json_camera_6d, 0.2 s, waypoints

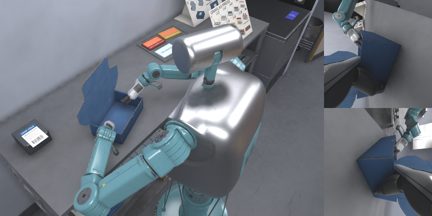R -190 -46 1425, -58 33 74, -46 62 -63, 5, tips 12 46 124, 21 66 124, 4 67 125. L -290 124 1270, -58 37 73, -34 70 -63, 6, tips 13 -34 124, 21 -54 123, 5 -55 124. Base. Camera 1040, 2 -68 -73
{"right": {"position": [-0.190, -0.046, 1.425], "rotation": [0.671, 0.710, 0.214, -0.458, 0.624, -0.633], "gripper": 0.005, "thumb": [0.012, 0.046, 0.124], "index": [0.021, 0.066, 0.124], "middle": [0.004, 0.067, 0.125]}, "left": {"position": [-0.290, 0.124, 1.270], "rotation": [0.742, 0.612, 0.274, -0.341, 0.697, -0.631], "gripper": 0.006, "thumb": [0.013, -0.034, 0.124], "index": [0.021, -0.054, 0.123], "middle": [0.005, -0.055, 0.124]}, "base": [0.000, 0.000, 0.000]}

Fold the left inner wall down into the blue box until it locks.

{"right": {"position": [-0.190, -0.044, 1.426], "rotation": [0.669, 0.711, 0.216, -0.458, 0.624, -0.633], "gripper": 0.001, "thumb": [0.015, 0.059, 0.120], "index": [0.021, 0.064, 0.124], "middle": [0.004, 0.061, 0.123]}, "left": {"position": [-0.290, 0.125, 1.273], "rotation": [0.732, 0.620, 0.283, -0.349, 0.698, -0.626], "gripper": 0.000, "thumb": [0.012, -0.046, 0.120], "index": [0.021, -0.052, 0.122], "middle": [0.005, -0.053, 0.123]}, "base": [0.000, 0.000, 0.000]}
